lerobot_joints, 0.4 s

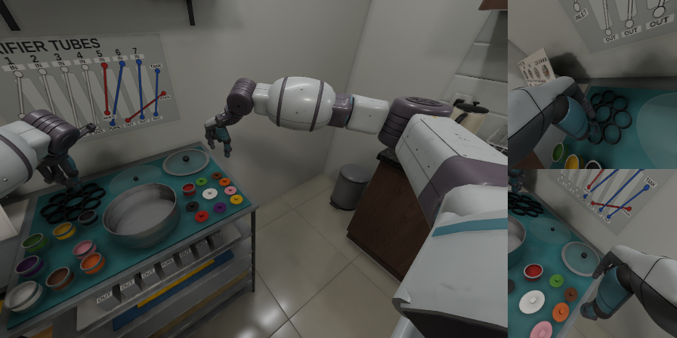R joints 102 66 -76 102 67 -59 30, 786 -372 1003, 0 1 -100, 99 15 0, 42, tips 22 15 154, 22 101 155, 8 54 93. L joints 112 20 -92 66 51 -84 89, 963 105 967, 0 0 -100, -77 -63 0, 2, tips 21 -42 153, 24 -74 155, 9 -54 93. Torso joints 451. Base. Camera 196 -55 1420, 60 -50 -62, -64 -77 0
{"right_j1.pos": 102.2, "right_j2.pos": 65.9, "right_j3.pos": -75.9, "right_j4.pos": 101.5, "right_j5.pos": 67.2, "right_j6.pos": -59.3, "right_j7.pos": 30.5, "right_grip.pos": 35, "right_thumb_x.pos": 21.9, "right_thumb_y.pos": 15.5, "right_thumb_z.pos": 153.8, "right_index_x.pos": 21.7, "right_index_y.pos": 100.9, "right_index_z.pos": 155.0, "right_middle_x.pos": 8.4, "right_middle_y.pos": 54.4, "right_middle_z.pos": 92.7, "left_j1.pos": 112.3, "left_j2.pos": 20.0, "left_j3.pos": -91.9, "left_j4.pos": 66.1, "left_j5.pos": 51.0, "left_j6.pos": -83.7, "left_j7.pos": 89.1, "left_grip.pos": 2, "left_thumb_x.pos": 21.0, "left_thumb_y.pos": -41.7, "left_thumb_z.pos": 153.4, "left_index_x.pos": 23.8, "left_index_y.pos": -74.3, "left_index_z.pos": 155.0, "left_middle_x.pos": 8.6, "left_middle_y.pos": -54.3, "left_middle_z.pos": 92.8, "t1.pos": 451.5, "forward.pos": 0.0, "left.pos": 0.0, "turn_left.pos": 0.0}

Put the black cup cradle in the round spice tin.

{"right_j1.pos": 102.2, "right_j2.pos": 65.9, "right_j3.pos": -75.9, "right_j4.pos": 101.5, "right_j5.pos": 67.2, "right_j6.pos": -59.3, "right_j7.pos": 30.4, "right_grip.pos": 27, "right_thumb_x.pos": 21.9, "right_thumb_y.pos": 21.8, "right_thumb_z.pos": 153.9, "right_index_x.pos": 21.8, "right_index_y.pos": 91.9, "right_index_z.pos": 155.0, "right_middle_x.pos": 8.4, "right_middle_y.pos": 54.4, "right_middle_z.pos": 92.1, "left_j1.pos": 112.1, "left_j2.pos": 19.4, "left_j3.pos": -91.6, "left_j4.pos": 63.4, "left_j5.pos": 50.9, "left_j6.pos": -82.5, "left_j7.pos": 87.5, "left_grip.pos": 6, "left_thumb_x.pos": 20.9, "left_thumb_y.pos": -39.2, "left_thumb_z.pos": 153.4, "left_index_x.pos": 23.6, "left_index_y.pos": -77.1, "left_index_z.pos": 155.0, "left_middle_x.pos": 8.5, "left_middle_y.pos": -54.6, "left_middle_z.pos": 92.6, "t1.pos": 451.5, "forward.pos": 0.0, "left.pos": 0.1, "turn_left.pos": 0.0}
